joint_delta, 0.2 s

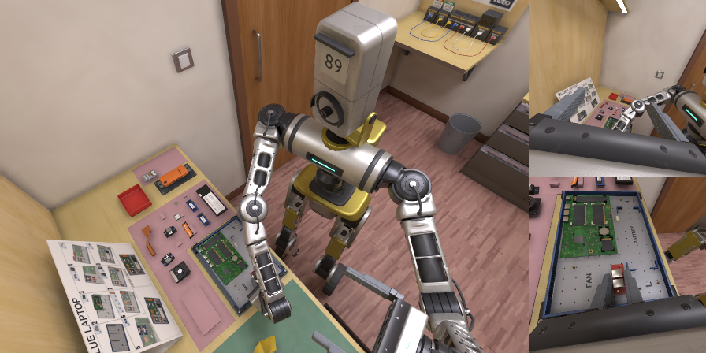R joints 70 -18 -116 37 88 -107 -27, 400 -38 28, -28 -64 -71, -96 16 23, 22. L joints 62 40 -8 85 -54 89 -38, 452 205 530, 5 -100 -7, -100 -4 -4, 110. Torso joints 458. Base. Camera 596 182 1020, -46 -38 -80, -61 79 -3

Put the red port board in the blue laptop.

R511513508530503497513501 L501500500500500500501500 B500500500
